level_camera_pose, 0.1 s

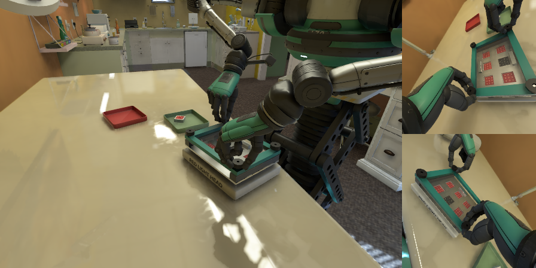R 76 282 633, -1 100 1, -58 0 -82, 16, tips 17 31 124, 24 63 125, 6 61 125, -10 43 56, -22 42 51. L 84 285 398, 0 100 0, 87 0 -49, 16, tips 17 -32 124, 23 -64 125, 6 -60 123, -10 -43 56, -22 -41 51. Base. Camera 380, 0 47 88, 100 -1 0
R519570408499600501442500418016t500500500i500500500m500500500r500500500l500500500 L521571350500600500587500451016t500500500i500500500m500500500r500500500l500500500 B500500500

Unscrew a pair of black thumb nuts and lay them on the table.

R519570408500600499442500419002t499507498i499497499m500498499 L521570350500600500587500451001t500491497i500506498m500502499r500501500
